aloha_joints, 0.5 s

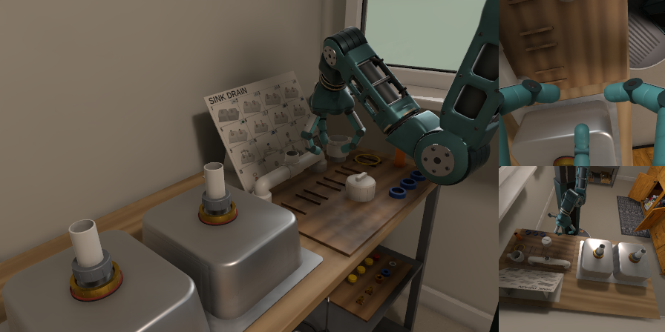R joints 49 6 124 -21 -95 -154, 281 -291 203, 0 0 -100, -11 99 0, 54, tips 0 -35 140, 31 18 141, -31 18 141. Torso joints 732. Base. Camera 431 532 553, 3 -90 -43, -100 -2 -4
[0.855, 0.108, 2.167, -0.375, -1.667, -2.686, 0.36, 0.000, -0.035, 0.140, 0.031, 0.018, 0.141, -0.031, 0.018, 0.141, 0.732, 0.000, 0.000, 0.000]

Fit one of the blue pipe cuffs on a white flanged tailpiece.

[1.210, 0.034, 2.049, -0.242, -1.424, -2.814, 0.37, 0.000, -0.036, 0.141, 0.031, 0.018, 0.141, -0.030, 0.018, 0.141, 0.732, 0.000, 0.000, 0.000]
